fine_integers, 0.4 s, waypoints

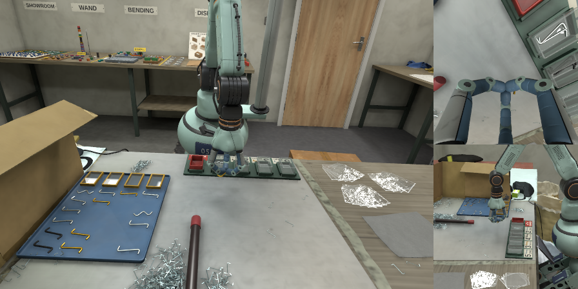R 362 48 63, 0 -1 -100, -44 90 -1, 1, tips 0 -8 133, 8 2 133, -9 5 133. Base. Camera 1017 14 488, -89 1 -45, -1 100 4
36220,4820,6339,6998,-30570,156,145,0,-835,13265,758,246,13270,-866,472,13256,0,0,0

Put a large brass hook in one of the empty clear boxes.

29554,15391,6521,13899,-28062,50,0,0,-424,12898,98,32,12744,-37,35,12731,-28,-1,0
